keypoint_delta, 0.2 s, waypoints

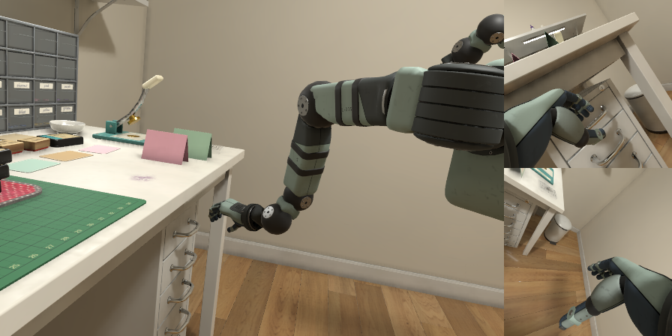R 457 26 1065, 0 100 0, -56 0 83, 81, tips 13 -10 103, 18 89 104, 3 90 105, -11 90 102. L -29 359 968, -32 76 56, 74 57 -35, 34, tips 12 -16 105, 18 -62 105, 3 -63 106, -10 -63 102. Camera 954, 3 21 98, 99 -12 0

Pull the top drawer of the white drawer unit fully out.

R500500500501501500501500500 L435525516504505496498500500t500500500i500500500m500500500r500500500
